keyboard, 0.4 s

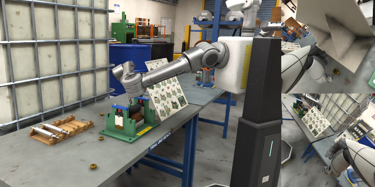R 807 189 1768, 0 100 0, -99 0 17, 34, tips 14 26 134, 25 76 136, 7 76 136, -11 76 131. L -29 463 1518, 0 100 0, -83 0 -56, 40, tips 14 -23 134, 26 -79 135, 7 -79 135, -11 -43 72. Base. Camera 539, 1 26 97, 100 -2 0

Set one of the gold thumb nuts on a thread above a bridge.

R> x1 L> d2 f3 w1
